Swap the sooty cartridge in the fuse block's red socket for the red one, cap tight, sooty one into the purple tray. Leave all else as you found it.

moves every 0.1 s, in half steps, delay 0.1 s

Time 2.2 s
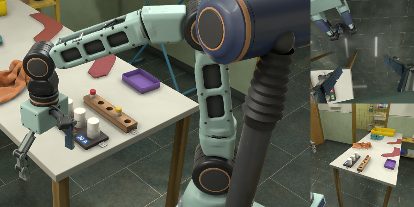C533 R447682456501600500444500417138e530581451

hold
B501498500
B504493500
B507487500
B511480500
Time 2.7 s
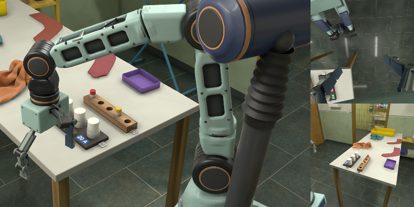C533 R448682458501600500444501417138e530581453

B514475500
B516470500
B518467500
B518466500
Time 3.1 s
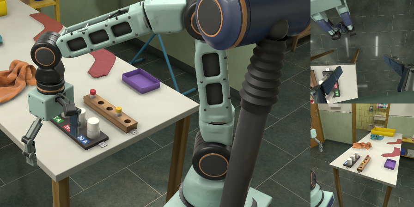C533 R449682471501600500444501417138e531581465

B518466500
B518468500
B516472500
B513476500
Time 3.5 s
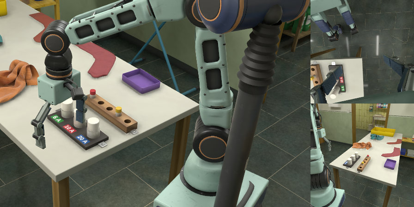C533 R450682488501600500444500417138e532581481

B510481500
B507487500
B504493500
hold
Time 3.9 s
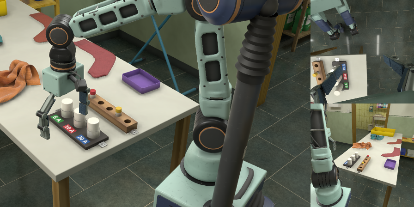C533 R451682497501600500444500417138e533581491

hold
hold
hold
R501500503500502500460
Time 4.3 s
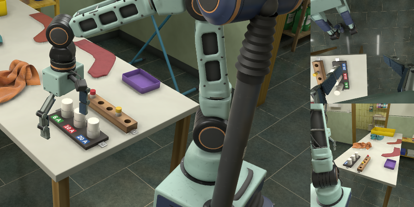C533 R451682496501600500444500417138e533581492

R501502510500514500460
R501502522500530500460
R500504539500554500460
R498506557500576500460
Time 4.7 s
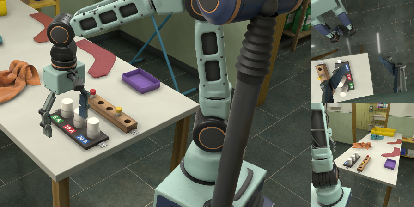C533 R451682500501600500431501427110e533581492

R500510570498592499460
R502510571499596502468
R502508571499598502500
R501508573500600500500
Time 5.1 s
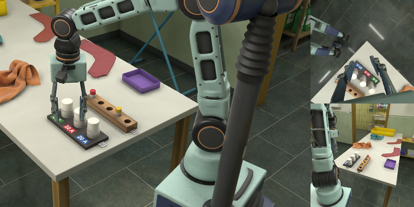C533 R451684515500600499401500488056e531582495

R500508574500602500500
R502508571500600500500
R502508571500598500500
R501510573500598500500
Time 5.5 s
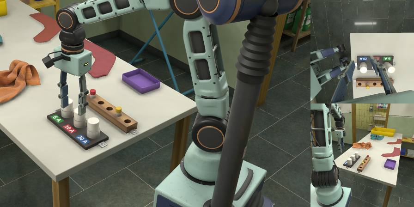C533 R452686531500600498421501561056e527583498

R501512573500598500500
R501512573502600501500
R500518570502598501500
R500522566500596500500
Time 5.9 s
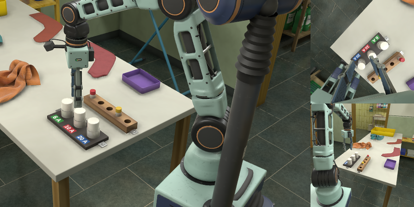C533 R452688547499600499484501599056e521586501

R501530557500588500500
R501534540500574500500
R499526521502550501500
R500518507502530501500
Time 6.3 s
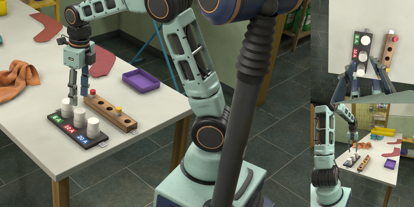C533 R452695558499600499544501590056e514589505

R500510500502514501500
hold
R500500500500500500500
hold
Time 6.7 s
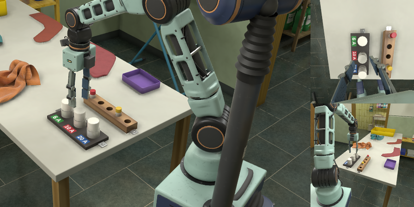C533 R452697558499600500552500585056e513590504

hold
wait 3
R502508497
R502518497
R502532497
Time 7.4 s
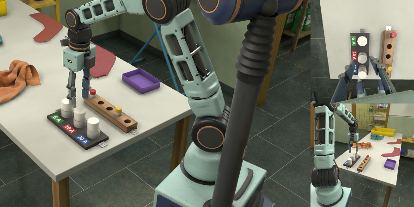C533 R452697558499600500552501585056e513590505

R503544499
R503544499
R501536498
R500524500
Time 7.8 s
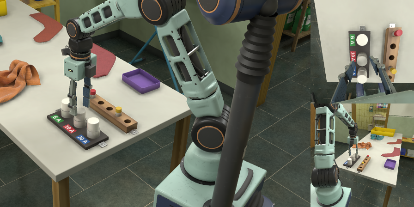C533 R453706557499600500552501585056e510591506

R500516500
R500508500
hold
hold
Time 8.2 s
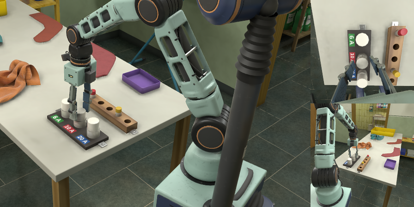C533 R453710557499600500552501585056e508592506

R500500500500502500460
R500500500500502500460
R500500500500500500460
R500500500500500500460
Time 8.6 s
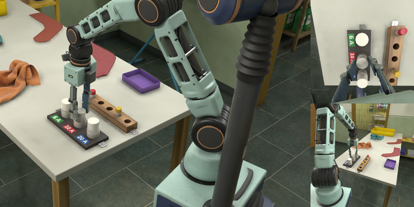C533 R453710557499600500553501585041e508592506

R500500500500500500490
R500500500500500500490
R500500500500500500490
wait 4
R500500500500486500500
R500500500500470500500
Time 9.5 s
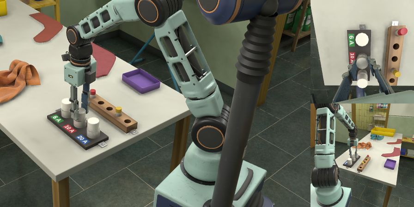C533 R453710557499600500553500585038e508592506

R500500500500450500500
R500498500501430498500
R500498500501412498500
R500498500503398499500
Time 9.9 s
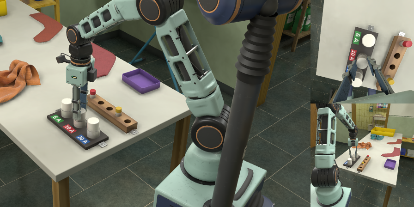C533 R453710557499600500520501598038e509592508

R500498500502392501500
R500498500503392499500
R500498500503390499500
R500498500502392501500
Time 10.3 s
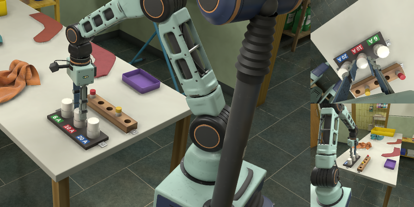C533 R453710557500600499444501583038e511592512

R502498501502392501500
R502498501502392501500
R502498501502392501500
R502498501502394501500
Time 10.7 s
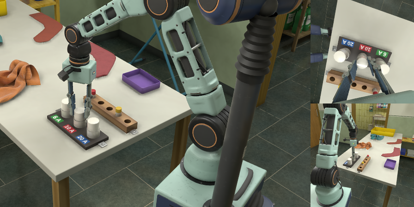C533 R453709557501600498401501515038e514592516

R502498501502390501500
R502498501502390501500
R502498501502392501500
R502498501502392501500e517500522
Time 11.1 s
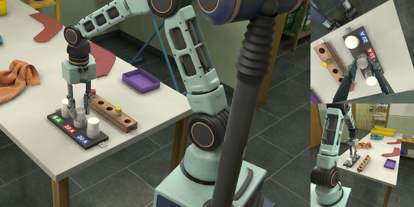C533 R453709557501600499422501438038e516592519

R502498501502390501500
R502500501502392501500
R502500501503394499500
R501500503503392499500
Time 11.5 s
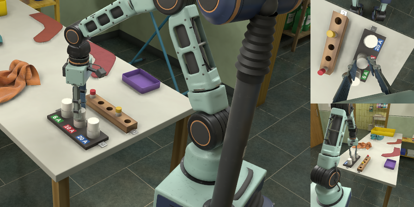C533 R452709557501600500492500400038e519593524

R502500504503392499500
R502500504503392499500
R502500504503394499500
R502500504503392499500
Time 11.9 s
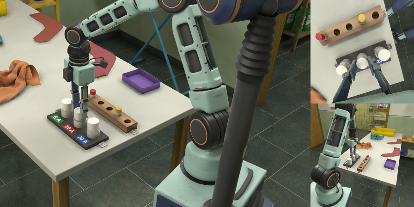C533 R452709557501600500568499427038e522594528

R502500504502390501500
R502500504502394501500e521508527
R502500504502394501500
R502500504502390501500
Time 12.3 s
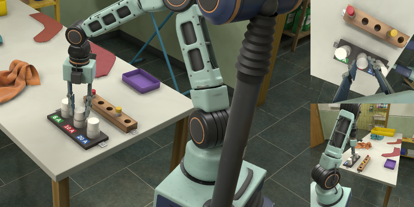C533 R452709557500600500600500499038e526595534

R502500504502392501500
R502500504502396501500
R502500504502416501500
R502500504502440501500
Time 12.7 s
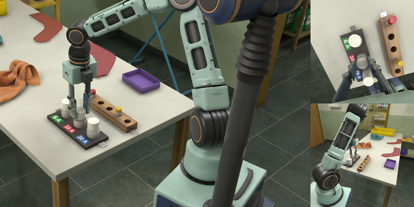C533 R452709557500600500569500573038e529598540

R502500504502468501500
R502500504502490501500
hold
hold
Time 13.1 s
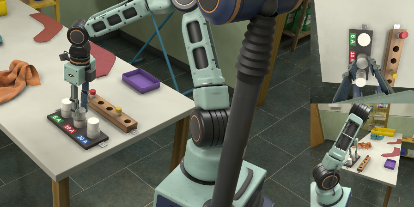C533 R452709557499600499545501589038e531600543

R500500500500500500500
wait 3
R502500501500502500510
hold
R500500500500500500500
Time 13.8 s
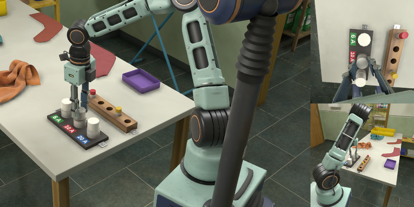C533 R452709557499600499545501589039e531600543

hold
R498500499500508500500
R502500501502530501500
R502500501502554501500
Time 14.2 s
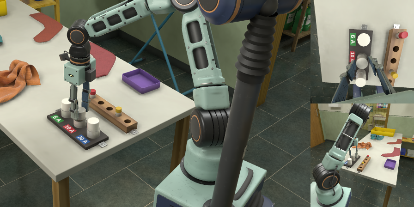C533 R452709557500600500547501588048e530600543

R502500501499578502500
R500500500499596502500
R500500500500602500500
R498500499500604500500
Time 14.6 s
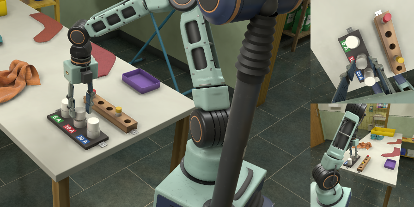C533 R453709557499600500587501550048e528596537

R498500499499604502500
R500500500499604502500
R500500500500604500500
R500498500500604500500
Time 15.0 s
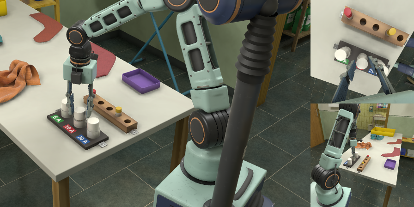C533 R453709557499600501597501474048e525594531

R500500500499602502500
R500500500497604501500
R500500500498602499500
R500500500500602500500
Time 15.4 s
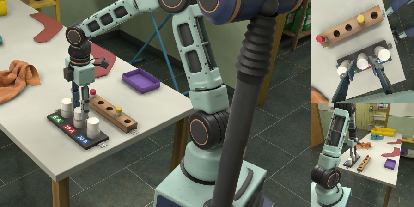C533 R453709557500600501549500413048e521593526

R500500500500602500500
R500500500499602502500
R500500500499604502500
R501500498500602500500
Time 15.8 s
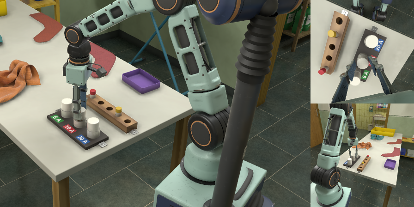C533 R453709557501600500474500403048e518592522

R498500499500604500500
R498500499499602502500
R500498500499602502500
R500500500498602499500
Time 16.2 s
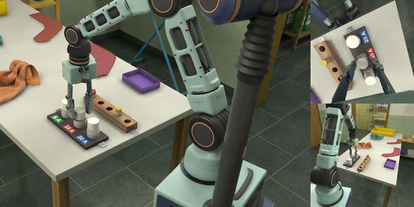C533 R453709557501600500413500450048e516592518

R500500500498604499500
R500500500500604500500
R500500500499602502500e496498488
R500500500499604502500
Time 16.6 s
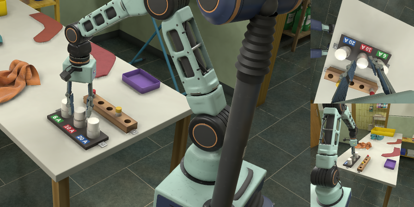C533 R453709557501600499403501525048e513592514

R501500503500604500500
R498500499500602500500
R498502499500604500500
R501500498500604500500
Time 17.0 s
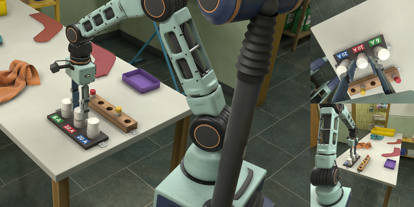C533 R453709557499600499449500586048e511592511

R501500498497602501500
R500500500499594502500
R499500502500576500500
R500500500500552500500
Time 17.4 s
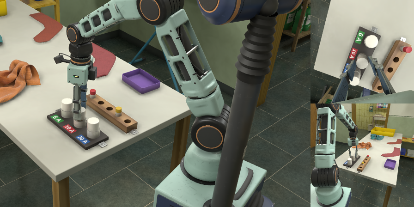C533 R453709557499600500523501597048e509592507

R500500500500524500500
hold
hold
R502502501500500500460
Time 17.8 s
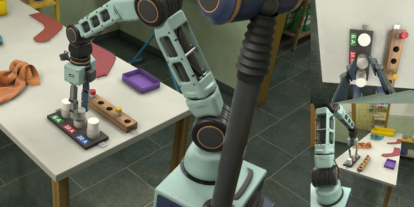C533 R453709557499600500546500589048e508592505

R502502501500500500460
R500500500500500500460
R500498500500500500460
R500500500500500500490
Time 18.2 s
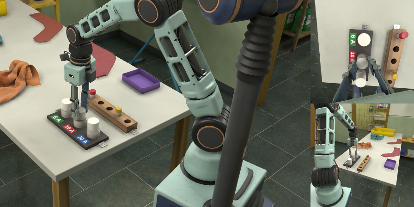C533 R453709557499600500546500589038e508592506

R500500500500500500490
R500500500500498500490
R500498500500482500500
R500498500500460500500
R500498500500432500500
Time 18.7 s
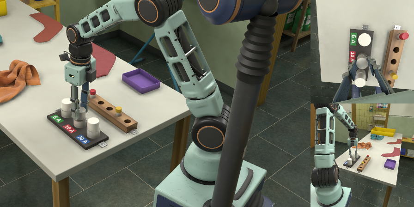C533 R453709557499600500541500591038e508592506

R500498500501408498500
R500498500501398498500
R500498500503396499500
R500498500503396499500
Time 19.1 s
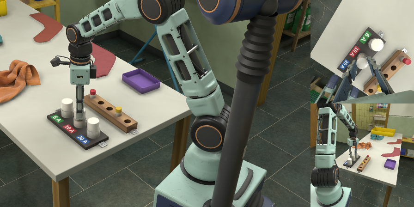C533 R453709557499600499479501598038e510592509

R500498500503394499500
R500498500502394501500e517498522
R500498500502396501500
R500498500502396501500
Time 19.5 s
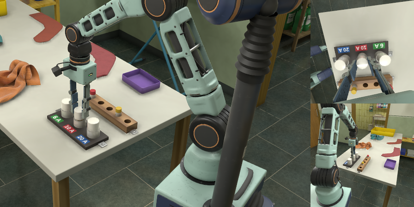C533 R453709557500600498415501553038e513592514

R500498500502396501500
R500498500502396501500
R500498500502394501500
R500498500502394501500
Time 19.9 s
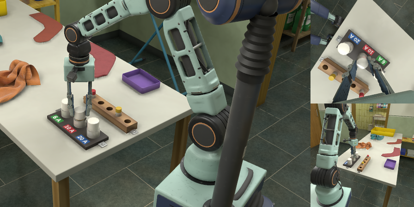C533 R453709557501600499403501478038e515592517

R500498500502394501500
R500498500502394501500
R500498500502398501500
R500498500502396501500
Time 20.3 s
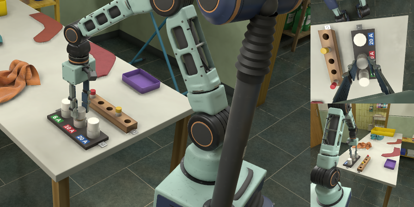C533 R453709557502600499448500414038e517592521

R500498500502396501500
R500498500502396501500
R500498500502394501500e520502521
R500498500502394501500
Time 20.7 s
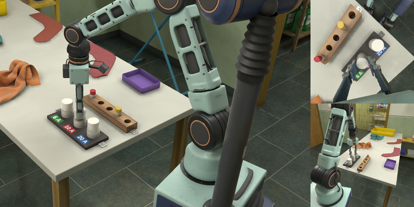C533 R452708557501600500524500403038e520593524

R500498500502396501500
R500500500502394501500
R500500500502394501500
R500500500502396501500
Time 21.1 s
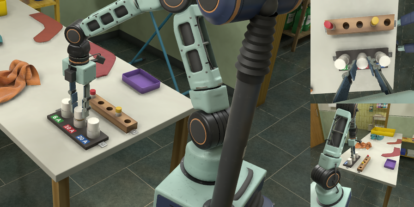C533 R452708557501600500587499450038e523594530

R500500500502396501500
R500498500502396501500
R500498500502396501500
R500498500502396501500
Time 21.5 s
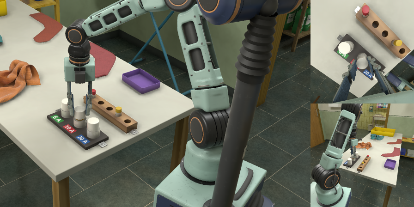C533 R452708557500600500596500527038e526595535

R500496500502396501500e523514532
R500496500502414501500
R500494500500436500500
R500494500500462500500
